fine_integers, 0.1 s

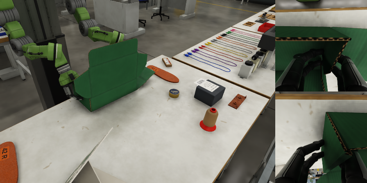R 535 -127 50, 50 7 -87, -4 100 6, 3, tips 18 4 142, 18 22 144, -18 21 144, -18 3 141. L 542 167 25, 21 0 -98, 5 100 1, 0, tips 19 14 149, 18 1 138, -18 -7 142, -18 7 141. Base. Camera 1258 -470 663, -55 58 -60, 71 70 3
53492,-12710,5021,-313,26188,872,257,1847,374,14219,1842,2231,14359,-1842,2116,14388,-1842,283,14140,54163,16660,2495,726,29308,87,0,1868,1428,14869,1842,79,13809,-1842,-671,14175,-1842,709,14112,0,0,0

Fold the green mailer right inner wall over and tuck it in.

53533,-12543,4715,-234,26188,927,0,1843,2641,12472,1842,-773,12958,-1842,-1882,12188,-1842,3428,11505,54048,16534,2082,781,29349,19,0,1848,630,14604,1842,1042,13235,-1842,845,13369,-1842,-849,13294,-1,-1,-1
